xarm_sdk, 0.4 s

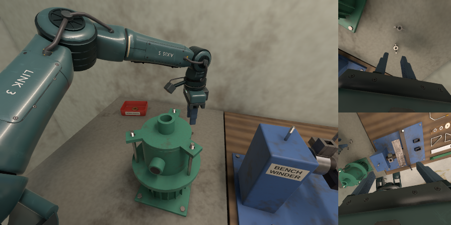R 423 -201 381, 0 0 -100, 0 -100 0, 110. L 545 113 99, 0 0 -100, 89 46 0, 34. Base. Head 21 34. Camera 112 32 418, 77 30 -57, 36 -93 0
right.set_servo_cartesian([422.6, -201.2, 381.5, 180.0, 0.0, 0.0])
right.set_gripper_position(850)
left.set_servo_cartesian([544.7, 112.7, 98.5, 179.9, 0.4, 117.4])
left.set_gripper_position(260)
base.move(0.0, 0.0, 0.0)
head.move(21.2, 34.4)

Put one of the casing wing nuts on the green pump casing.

right.set_servo_cartesian([422.5, -201.1, 381.5, 180.0, 0.0, 0.0])
left.set_servo_cartesian([550.1, 113.9, 61.9, 180.1, 0.4, 150.2])
base.move(0.1, 0.2, 0.0)
